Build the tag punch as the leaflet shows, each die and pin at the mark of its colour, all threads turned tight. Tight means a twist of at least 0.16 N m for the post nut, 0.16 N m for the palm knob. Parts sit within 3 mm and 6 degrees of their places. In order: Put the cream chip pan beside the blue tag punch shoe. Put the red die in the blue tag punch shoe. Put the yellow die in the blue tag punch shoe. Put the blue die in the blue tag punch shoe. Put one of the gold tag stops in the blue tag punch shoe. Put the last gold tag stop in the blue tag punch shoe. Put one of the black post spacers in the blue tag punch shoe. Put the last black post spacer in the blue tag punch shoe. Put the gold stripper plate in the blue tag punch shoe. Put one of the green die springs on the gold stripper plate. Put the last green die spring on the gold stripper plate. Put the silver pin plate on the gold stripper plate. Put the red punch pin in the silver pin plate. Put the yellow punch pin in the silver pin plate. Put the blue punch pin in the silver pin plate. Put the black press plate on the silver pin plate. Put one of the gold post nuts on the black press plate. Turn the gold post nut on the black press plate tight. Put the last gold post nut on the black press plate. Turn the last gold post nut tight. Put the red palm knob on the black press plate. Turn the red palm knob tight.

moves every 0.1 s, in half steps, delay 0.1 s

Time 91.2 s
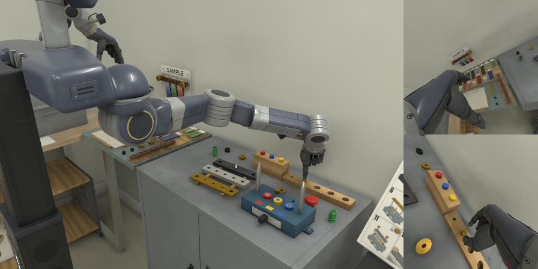C524 R586648499500600500530500595014t515526624i515567625m507543574r490540566l479539559e508578472 L412563560500600499445500416096t515512623i521394624m504394625r487393622l472396602e337560553

hold
R498504496
R498510496
R498516496
R498520496
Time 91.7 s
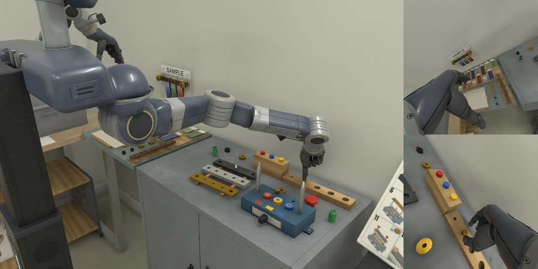C524 R586650499500600500530500595014t515526624i515567625m507543574r490540566l479539559e508579471 L412563560500600499445500416096t515512623i521394624m504394625r487393622l472396602e337560553

R499520498
R499516498
R498510496501500497500
R498506496
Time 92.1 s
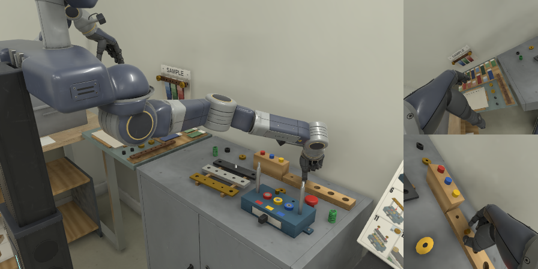C524 R586654499500600500530500595014t515526624i515567625m507543574r490540566l479539559e509582470 L412563560500600499445500416096t515512623i521394624m504394625r487393622l472396602e337560553

R499502498500500500500
hold
hold
Rt500504500i500496500
Rt500505500
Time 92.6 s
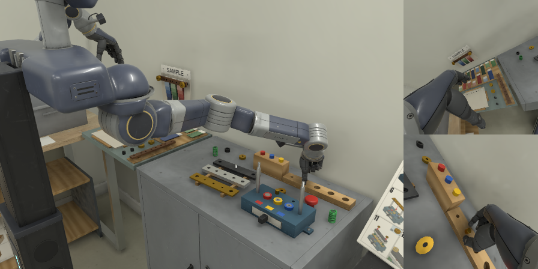C524 R586655499500600500530500595014t515526624i515567625m507543574r490540566l479539559e509582470 L412563560500600499445500416096t515512623i521394624m504394625r487393622l472396602e337560553

Rt500505500i500496500
Rt500505500i500495500
Rt500504500
Rt500504500i501495500
